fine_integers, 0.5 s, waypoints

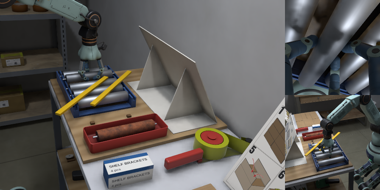R 483 144 66, 0 0 -100, 0 -100 0, 36, tips 0 -34 146, 16 15 143, -16 15 143. Base. Camera 182 -938 596, 41 78 -48, 90 -43 7
48303,14373,6613,-31396,27,70,3647,0,-3446,14640,1582,1540,14297,-1600,1535,14293,0,0,0

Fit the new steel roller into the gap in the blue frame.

48265,14323,5242,-31388,21,69,2111,0,-1536,14021,758,442,13763,-903,489,13821,-7,3,-1
